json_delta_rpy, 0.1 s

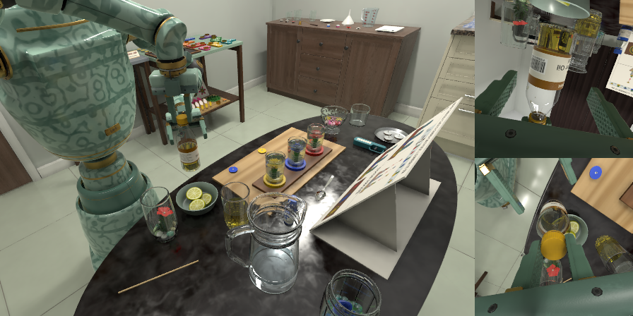R 473 6 984, 0 0 -100, 87 49 0, 29. L 441 52 889, 70 -70 -14, 71 71 0, 90. Base. Camera 931 -473 1300, -42 70 -58, 87 49 -5

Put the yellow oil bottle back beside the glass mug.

{"right": {"position": {"x": -6.1, "y": -13.9, "z": -1.0}, "rotation": {"roll": 0.0, "pitch": 0.0, "yaw": 3.3}, "grip": 0.00}, "left": {"position": {"x": -4.2, "y": 4.5, "z": 1.1}}}
